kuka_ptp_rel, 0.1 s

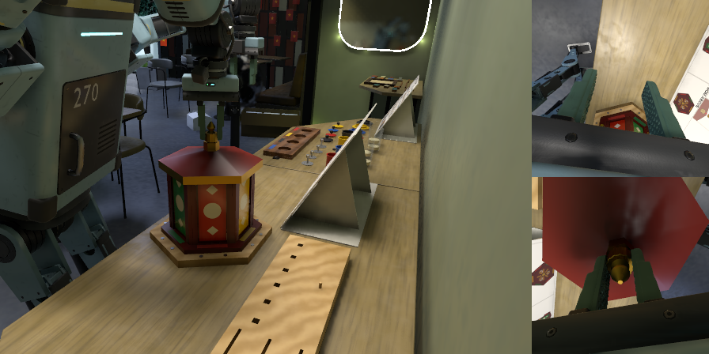R joints 145 7 -127 114 127 -52 155, 350 -26 251, 0 0 -100, -97 -23 0, 24. L joints 136 73 -109 121 -75 97 -59, 359 360 318, 0 1 -100, 96 -28 0, 50. Torso joints 498. Base. Camera 533 -796 468, -7 93 -37, 99 10 4

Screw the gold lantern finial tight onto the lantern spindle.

R: PTP_REL {A1 -0.08, A2 0.03, A3 0.12, A4 0.01, A5 -0.13, A6 -0.09, A7 -0.40}
R: GRIP(0.3)
